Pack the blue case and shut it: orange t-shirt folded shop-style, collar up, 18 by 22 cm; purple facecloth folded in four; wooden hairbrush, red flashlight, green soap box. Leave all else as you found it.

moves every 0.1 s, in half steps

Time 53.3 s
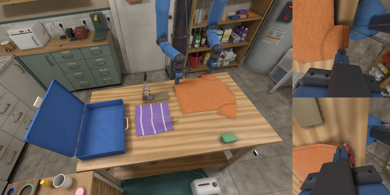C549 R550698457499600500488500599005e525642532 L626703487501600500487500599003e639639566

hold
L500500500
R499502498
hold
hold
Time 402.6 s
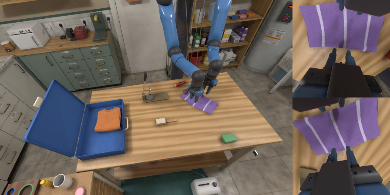C549 R575699409507600503560498420032e545643483 L599699427492599492439502579032e627649508

R515516494501472502500 L474516494501474502500
R513514495501474502500 L475514493502476503500
R508508498501484502500 L484508495501484502500
hold
hold
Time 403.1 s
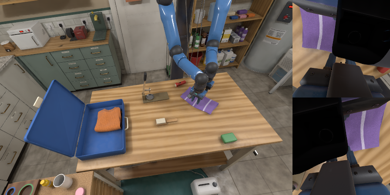C549 R578702408504600505574500432032e548640480 L594702426492599491426500568032e625648506

hold
hold
hold
hold
hold
R501508502500502500500 L503508498500502500500
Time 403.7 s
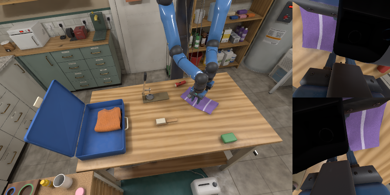C549 R577702408505600505573500432032e547640480 L594703426492599491427500568032e625648506

R503514501500504500500 L505514497
R503516498 L507516496501504502500
R503516496500504500500 L507518496
R503518498 L506518494498504501500
R503516498500504500500 L505514497498504501500
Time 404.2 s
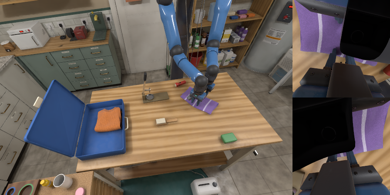C549 R578707408505600505571500430032e548639479 L596707424491599492429500570032e625648506

R503508498 L503508498
hold
R500500500
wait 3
L500502500
R500504500
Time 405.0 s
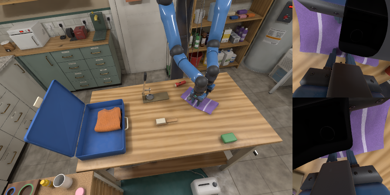C549 R579708407505600505570500429032e548639479 L596708424491599491429500571032e626648505

R500506500 L500502500
L500504500
R500506500
hold
L500504500
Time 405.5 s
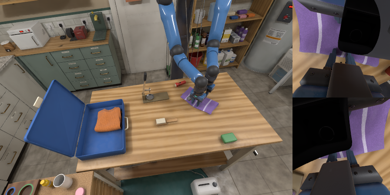C549 R579709407505600505570500429032e548639478 L596708424491599491429500571032e625648505

hold
R500506500500500500493 L500504500500500500494
hold
L500506500
R500506500500500500504
L500504500
hold
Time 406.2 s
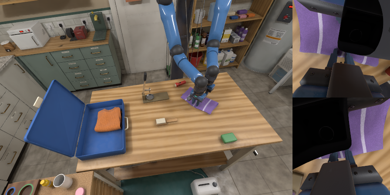C549 R579709407505600505570500429025e548639479 L596708424491599491429500571026e626648506

R498506501500500500495 L500504500502500499494
hold
L500506500
hold
hold
L500504500
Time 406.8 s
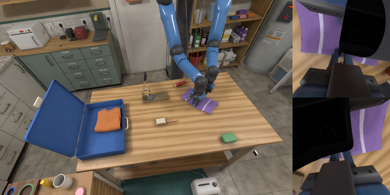C549 R579709407506600504570499429021e548639479 L596708424491599491429500571020e625648505

R500506500501500502494 L500504500500500500495
hold
L500504500500500500495
L500506500
R498506501500500500495 L500506500500500500494
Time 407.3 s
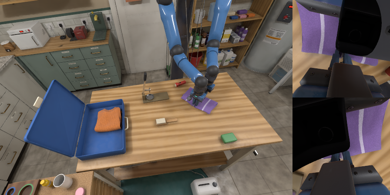C549 R579709407505600505570500429011e548639479 L596708424491599491429500571012e625648505

hold
L500506500
R498508501
R498508501501500502497 L500506500502500499496
hold
R500506500
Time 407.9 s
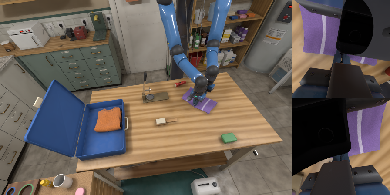C549 R579709407505600505570500429006e548639479 L596708424491599491429500571008e625648505

hold
hold
L500504500
R498508501
L500506500
hold
hold
hold
hold
hold
R498506501
hold
hold
R498508501
hold
hold
hold
hold
hold
hold
hold
hold
hold
hold
R498506501
hold
R498508501
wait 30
R498508501500500500497 L500504500500500500497
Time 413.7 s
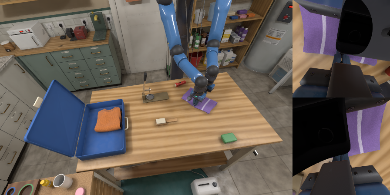C549 R579709407505600505570500429006e548639479 L596708424491599491429500571008e625648505

hold
hold
hold
hold
L500506500502502499497
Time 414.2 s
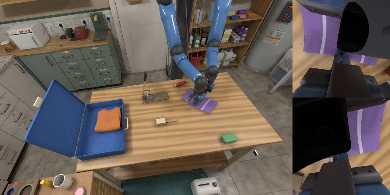C549 R579709407505600504570499429004e548639479 L596708424491599491429500571007e625648506

R498508501500500500497
hold
hold
hold
R500480500500502500500 L502478499499500498500
R500454500498502497500 L503452498498500497500
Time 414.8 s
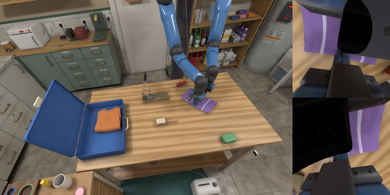C549 R579708407505600504570499429004e548640479 L596708424491599491430500571007e625648506

R500440500495504496500 L503442496494502494500
R499440503494506494500 L503440498493506492500
R500440500493506492500 L505442497493506492500
R502442499492508493500 L506444494493506492500
R506444494492512493500 L509446488491510492500
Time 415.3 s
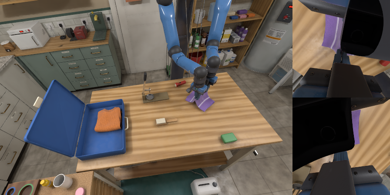C549 R579690407511599497566490425004e546643483 L597690423497599485433509574007e624648506

R508446489491516492500 L516446480490514490500
R509446483487522489500 L520446470489520488500
R513448481484526488500 L523446464486524487500
R515450478484526488500 L528448459484524488500
R516452475483526491500 L527450455482526489500
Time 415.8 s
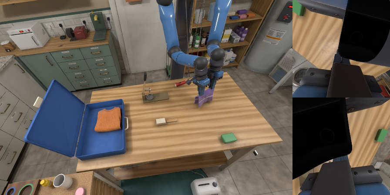C549 R582676403519597482548475416004e545644485 L603675414503596473450525583006e624646502

R517454472482526492500 L525454454482524489500
R515456473482526492500 L523458455483522491500
R514458472482524492500 L522460453482522492500
R515462469482522492500 L519460452481522495500
R514464467481522495500 L519462452481520495500
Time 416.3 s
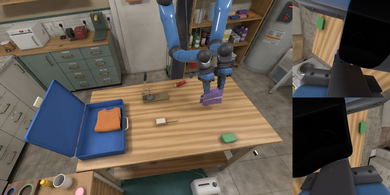C549 R586665395519591464527459413004e547643485 L609664403503591458469541586006e626644497

R514464464479522496500 L517464449481518495500
R515466462479520496500 L518468446479518496500
R513470463482520496500 L517472449480518497500
R508482477489512497500 L510482469487512498500
R503494494495504498500 L503492489
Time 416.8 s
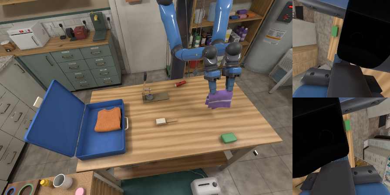C549 R590656385514583445509444418004e551641483 L614656389497582443486556581006e628642493

R498500501
L499500503499500498497
L499500503
hold
R500496500 L500496500
